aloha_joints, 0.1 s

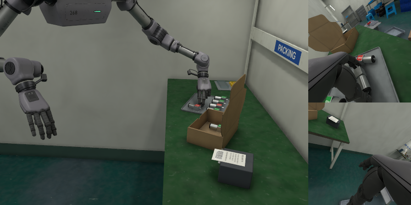R joints -33 37 130 14 -58 27, 335 -364 977, 0 0 -100, 100 0 0, 96, tips 15 -12 123, 26 105 124, 5 106 125, -16 106 122, -40 102 103. L joints 1 46 59 91 -62 -87, 365 547 829, 2 -2 -100, -69 72 -3, 83, tips 16 2 124, 25 -95 126, 5 -96 125, -11 -40 66, -27 -38 59. Torso joints 599. Base. Camera 1191 -690 1434, -64 66 -39, 71 70 2
[0.026, 0.796, 1.034, 1.590, -1.081, -1.516, 0.87, 0.016, 0.002, 0.124, 0.025, -0.095, 0.126, 0.005, -0.096, 0.125, -0.011, -0.040, 0.066, -0.027, -0.038, 0.059, -0.570, 0.642, 2.273, 0.249, -1.005, 0.476, 1.00, 0.015, -0.012, 0.123, 0.026, 0.105, 0.124, 0.005, 0.106, 0.125, -0.016, 0.106, 0.122, -0.040, 0.102, 0.103, 0.599, 0.000, 0.000, 0.000]

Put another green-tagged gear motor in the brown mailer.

[0.030, 0.794, 1.028, 1.590, -1.083, -1.519, 0.86, 0.015, 0.001, 0.124, 0.025, -0.095, 0.126, 0.005, -0.096, 0.125, -0.011, -0.040, 0.066, -0.027, -0.038, 0.058, -0.571, 0.643, 2.273, 0.249, -1.005, 0.477, 1.00, 0.015, -0.012, 0.123, 0.026, 0.105, 0.124, 0.005, 0.106, 0.125, -0.016, 0.106, 0.122, -0.040, 0.102, 0.103, 0.599, 0.000, 0.000, 0.000]
